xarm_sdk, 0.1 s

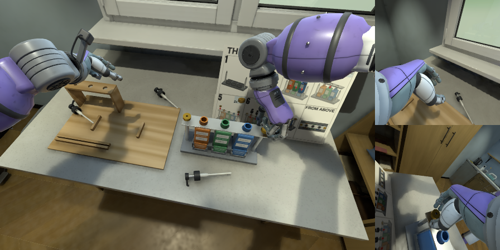R 448 -213 154, -1 0 -100, -81 -59 1, 33, tips 15 23 125, 24 70 126, 6 71 126, -10 40 66. L 563 245 243, 44 -44 -78, -71 -71 0, 34, tips 15 -22 125, 24 -71 125, 7 -71 125, -10 -40 66. Base. Head 3 54. Camera 148 4 573, 58 3 -81, 5 -100 0
right.set_servo_cartesian([447.5, -212.9, 154.2, 179.6, 0.3, -54.1])
right.set_gripper_position(291)
right.move_thumb(15.3, 22.7, 124.6)
right.move_index(23.7, 70.3, 125.6)
right.move_middle(6.4, 70.9, 125.7)
right.move_ring(-9.8, 40.4, 66.1)
left.set_servo_cartesian([562.5, 245.4, 243.0, -180.0, -38.6, -44.9])
left.set_gripper_position(299)
left.move_thumb(15.2, -22.4, 124.6)
left.move_index(23.6, -71.1, 125.4)
left.move_middle(6.5, -71.4, 124.8)
left.move_ring(-9.9, -40.3, 65.6)
base.move(0.0, 0.0, 0.0)
head.move(2.9, 54.3)

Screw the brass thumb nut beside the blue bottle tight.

right.set_servo_cartesian([447.7, -212.8, 154.2, 179.6, 0.2, -54.2])
right.set_gripper_position(222)
right.move_thumb(15.3, 28.7, 124.7)
right.move_index(23.7, 64.3, 125.6)
right.move_middle(6.4, 64.9, 125.7)
right.move_ring(-9.8, 40.5, 65.5)
left.set_servo_cartesian([562.8, 245.4, 242.9, -180.0, -38.6, -44.9])
left.set_gripper_position(302)
left.move_thumb(15.2, -22.0, 124.7)
left.move_index(23.6, -71.5, 125.5)
left.move_ring(-9.9, -40.4, 65.3)
base.move(0.1, 0.0, 0.0)
head.move(2.8, 54.2)
